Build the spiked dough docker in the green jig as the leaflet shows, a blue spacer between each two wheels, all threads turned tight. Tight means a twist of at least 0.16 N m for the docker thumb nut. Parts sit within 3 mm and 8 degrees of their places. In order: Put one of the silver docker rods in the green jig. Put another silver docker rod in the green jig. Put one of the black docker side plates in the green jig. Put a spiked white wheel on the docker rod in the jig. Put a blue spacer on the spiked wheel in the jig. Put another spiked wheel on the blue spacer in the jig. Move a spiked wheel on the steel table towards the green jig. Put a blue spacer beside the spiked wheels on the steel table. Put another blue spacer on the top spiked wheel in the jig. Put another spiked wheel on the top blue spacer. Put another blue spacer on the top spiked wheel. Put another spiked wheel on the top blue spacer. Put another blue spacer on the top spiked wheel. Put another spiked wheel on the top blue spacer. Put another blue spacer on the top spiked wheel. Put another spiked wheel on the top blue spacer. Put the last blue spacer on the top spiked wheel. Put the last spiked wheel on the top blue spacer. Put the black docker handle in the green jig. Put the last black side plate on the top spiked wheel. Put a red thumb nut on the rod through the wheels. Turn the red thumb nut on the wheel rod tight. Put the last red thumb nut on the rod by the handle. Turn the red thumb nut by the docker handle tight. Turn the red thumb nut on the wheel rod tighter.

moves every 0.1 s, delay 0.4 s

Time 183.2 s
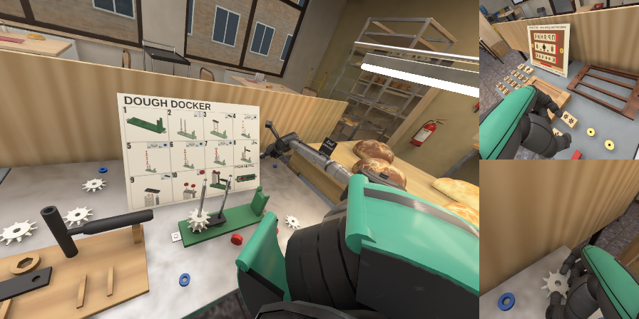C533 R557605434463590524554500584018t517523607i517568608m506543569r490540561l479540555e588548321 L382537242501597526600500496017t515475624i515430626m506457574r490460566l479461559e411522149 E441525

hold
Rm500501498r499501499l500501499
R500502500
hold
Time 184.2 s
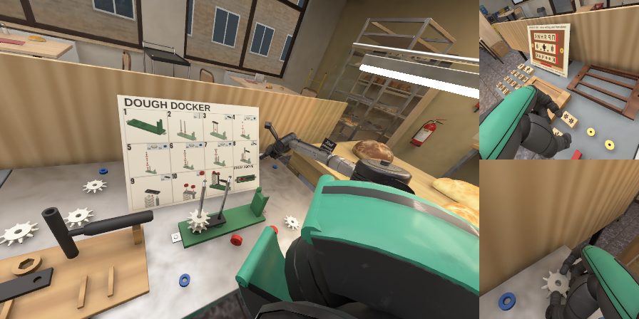C532 R556606434463590524554500584018t517523607i517568608m506545563r490542556l478541551e587545323 L381538242501597526600500496017t515475624i515430626m506457574r490460566l479461559e411522149 E441525

Re484472510
R496505498e486481509
R500503499499500500500e490487505
R502503499e492490504
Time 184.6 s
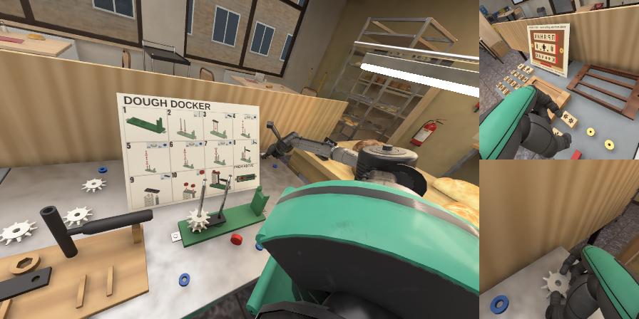C533 R558604434464590525555499584018t517523607i517568608m506545563r490543556l478542551e584531325 L382537242501597526600500496017t515475624i515430626m506457574r490460566l479461559e411522148 E441525

Re492491504
Re490489504
Re489489504
Re488489505
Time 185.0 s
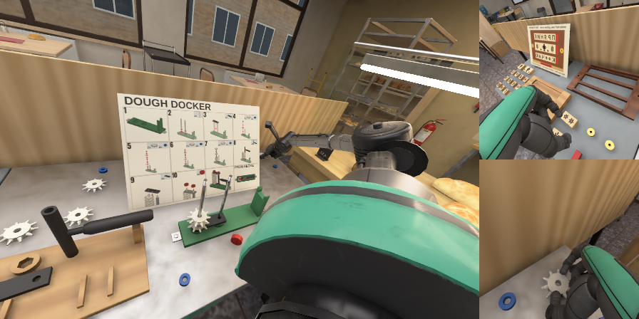C532 R556605434463590524554500584018t517523607i517568608m506545563r490543556l478542551e579524328 L382537242501597526600500496017t515475624i515430626m506457574r490460566l479461559e411522149 E441525

R503503499e487490506
Re486490505
Rt498504498e485490505
Re484490505
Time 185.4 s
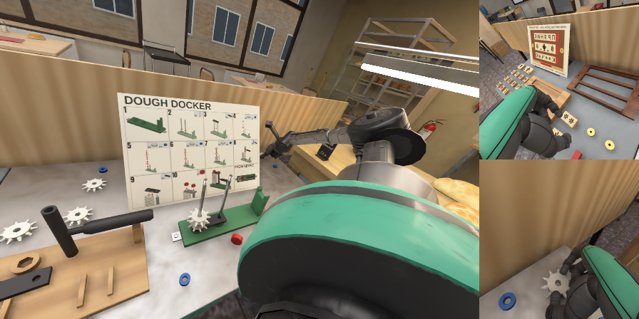C533 R556605434463590524554500584018t517523607i517568608m506545563r490543556l478542551e575520330 L382537242501597526600500496017t515475624i515430626m506457574r490460566l479461559e411522149 E441525

R502500499e486491504
R503491499e494490499
R504483495e501485493
R509482481500498499500e495471489
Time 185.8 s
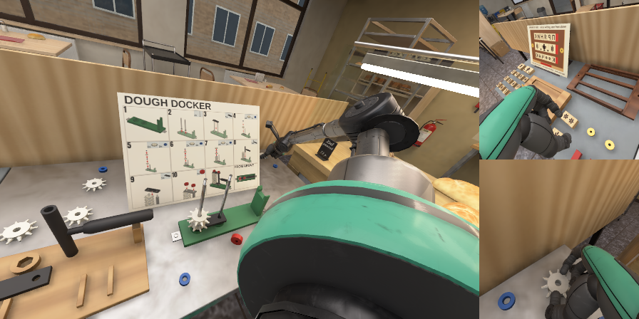C532 R556605434462590524554500584018t517523607i517568608m506545563r490543556l478542551e569515332 L382537242501597526600500496017t515475624i515430626m506457574r490460566l479461559e411522149 E441525

R516490463500496500500e475461492
R520495453500495500500e462461493
R521499447500495500500
R521500446500495500500
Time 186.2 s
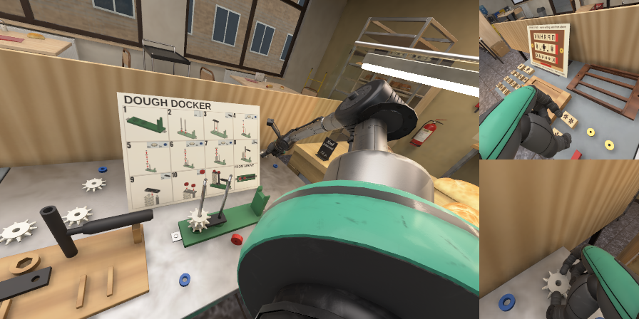C533 R557601432463590524554500584018t516524607i517568608m506545563r490543556l478542551e566508330 L382537242501597525600500496017t515475624i515430626m506457574r490460566l479461559e411522148 E441525

R522499446500494500500
R522499445499493500500
R522500445499494500500e503487488
R521500446499494500500e502490490
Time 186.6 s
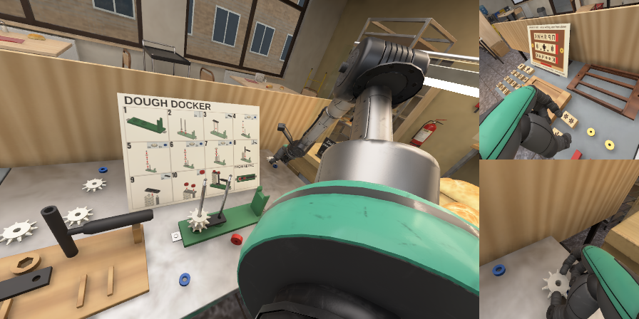C533 R565599412461590521548500588018t516524607i517568608m506545563r490543556l478542551e554494326 L382537242501597525600500496017t515475624i515430626m506457574r490460566l479461559e411522149 E441525

R521500446499494500500e500494495
R520500449500494500500e501497497
R518501454500494500500e504500498
R513506467
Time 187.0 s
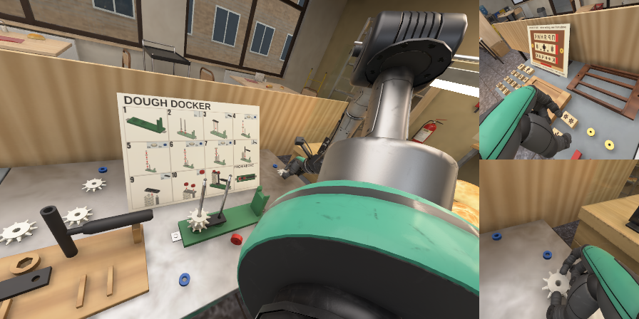C533 R573599389460590518540500592018t516524607i517568608m506545563r490543556l478542551e554488321 L382537242501597526600500496017t515475624i515430626m506457574r490460566l479461559e411522149 E441525

R507510481499497500500
R503514492
R502516497
R501511499
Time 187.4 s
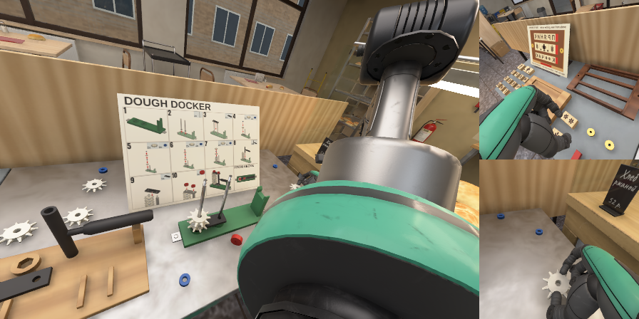C533 R581599369459590515533499594018t516524607i517568608m506545563r490543556l478542551e555488320 L382537242501597526600500496017t515475624i515430626m506457574r490460566l479461559e411522149 E441525

hold
hold
hold
hold
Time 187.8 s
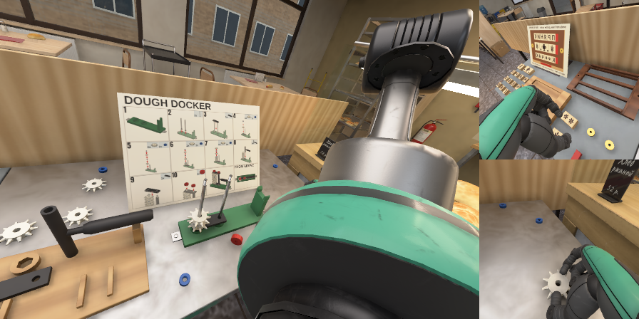C533 R583605366459590514531500595018t516524607i517568608m506545563r490543556l478542551e559491322 L382537242501597526600500496017t515475624i515430626m506457574r490460566l479461559e411522148 E441525

Rt500502499i501496499
Rt499500500i500499500
Rt500499500i500501500
Rt500498500i500502500
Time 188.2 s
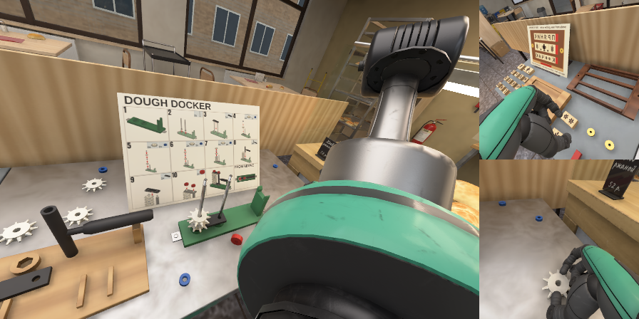C533 R582605366459590514531500595018t516524607i517568608m506545563r490543556l478542551e559491322 L382537242501597526600500496017t515475624i515430626m506457574r490460566l479461559e411522149 E441525

Rt500497500i500503500
Rt499493500i499508499m500499505r500499502l500499501
Rm500499506r500498506l500498505
Rt500497500m500500506r500499504l500499504
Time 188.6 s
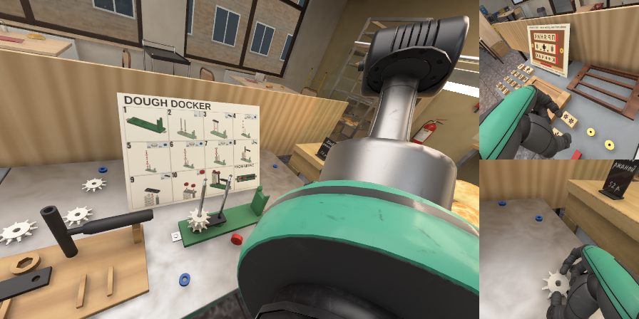C533 R582605366459590514531500595019t516523607i517568608m506545563r490543556l478542551e559491322 L382537242501597526600500496017t515475624i515430626m506457574r490460566l479461559e411522149 E441525

Rm500500506r500497504l501499506
R500500500m500499505r500498504
R500494500m500499504l501499504
R500483500
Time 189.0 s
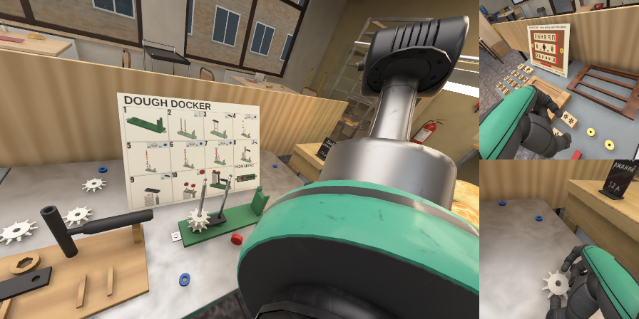C533 R582605366459590514531500595029t515516607i516576607m506544568r490541560l478540554e559491322 L382537242501597526600500496017t515475624i515430626m506457574r490460566l479461559e411522149 E441525

R500474502500499500500r500501502
R499470507502497499500
R497476515504494496500
R494487524506489493500
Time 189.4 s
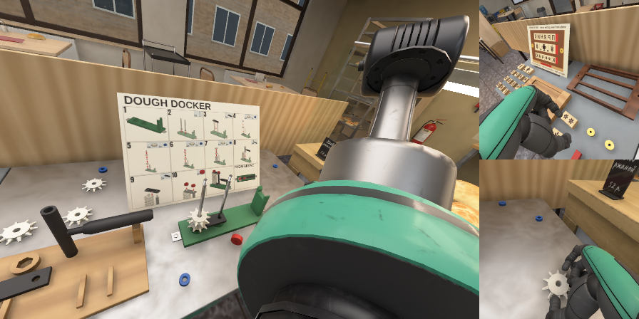C533 R582603366459590514531500595029t516516607i516577607m506543574r490539564l479539559e557489321 L382537242501597526600500496017t515475624i515430626m506457574r490460566l479461559e411522148 E441525

R493495530508486491500
R493498533509485491500
R493498533509485491500e502510509
R492498532509485491500
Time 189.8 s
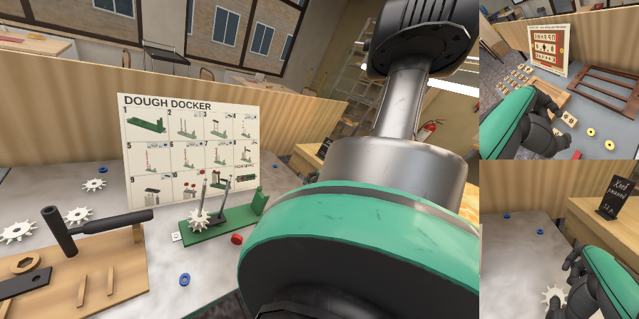C532 R582593370462591515525495597029t516517607i516577607m506543574r490540566l479539560e553485318 L382537242501597526600500496017t515475624i515430626m506457574r490460566l479461559e411522149 E441525

R492498532509485490500
R491498532509485490500
R490498530509485491500
R488498527509486491500
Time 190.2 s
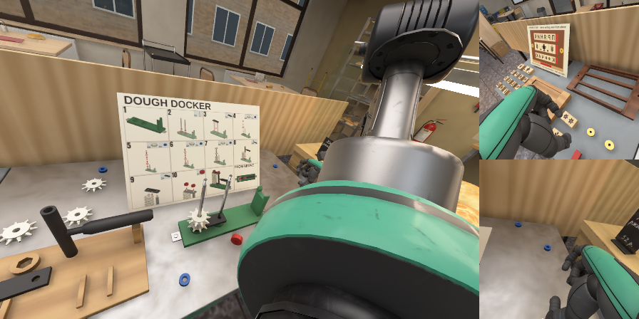C533 R579592384470594518501481598029t516517607i516577607m506543574r490540566l479539560e554489321 L382537242501597526600500496017t515475624i515430626m506457574r490460566l479461559e411522149 E441525

R486498523509486491500
R486498518509485491500
R487499514509485491500e499507506
R488500512509485491500
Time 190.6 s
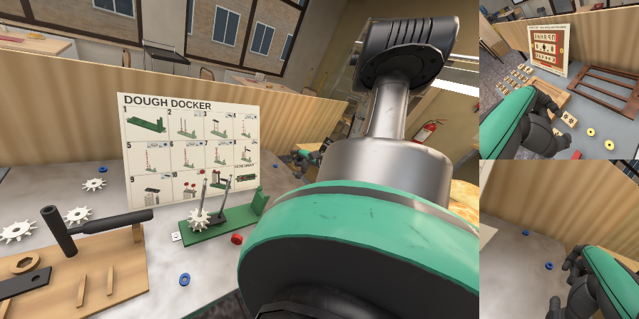C533 R575591398479595524476471593029t516517607i516577607m506543574r490540566l479539560e556493325 L382537242501597526600500496017t515475624i515430626m506457574r490460566l479461559e411522148 E441525

R488500510509485490500
R487500508509485490500
R486499508509485491500
R486500507509485491500
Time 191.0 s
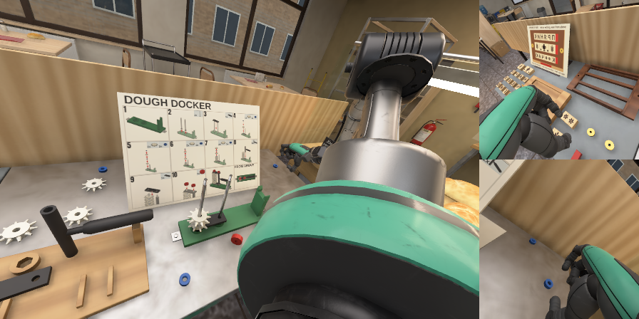C533 R570591405485593533453465581029t516517607i516577607m506543574r490540566l479539560e556496327 L382537242501597526600500496017t515475624i515430626m506457574r490460566l479461559e411522149 E441525

R485500506509485491500
R484500506509486491500
R484500506509485491500e496504504
R484500506508485491500e495504505
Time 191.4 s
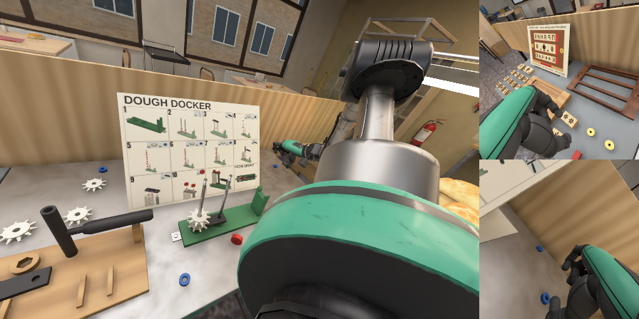C533 R564591410490590542431463563029t516517607i516577607m506543574r490540566l479539560e556498328 L382537242501597526600500496017t515475624i515430626m506457574r490460566l479461559e411522149 E441525

R484501506508485491500e496504504
R484500506509485491500e497504503
R485500505509485491500
R484500506509485491500
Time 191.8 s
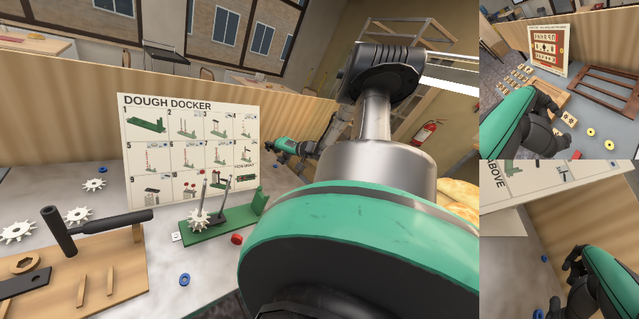C533 R558591413492585552415467541029t516517607i516577607m506543574r490540566l479539560e555499330 L382537242501597526600500496017t515475624i515430626m506457574r490460566l479461559e411522149 E441525

R485501506508485491500
R485501506508485491500
R487501506509485490500
R489501505509485490500
